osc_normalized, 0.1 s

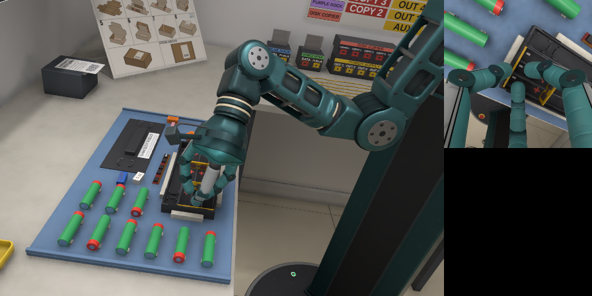R 448 -176 882, 19 -12 -97, -67 -74 -4, 18, tips 0 -17 153, 15 9 153, -15 9 153. Base. Camera 769 194 1296, -59 -60 -54, -77 62 14

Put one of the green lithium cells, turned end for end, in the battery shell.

[0.022, 0.028, -0.004, 0.005, 0.023, 0.053, 0.75, 0.000, 0.000, 0.000, 0.000, 0.000, 0.000, 0.000, 0.000, 0.000, 0.000, 0.000, 0.000]
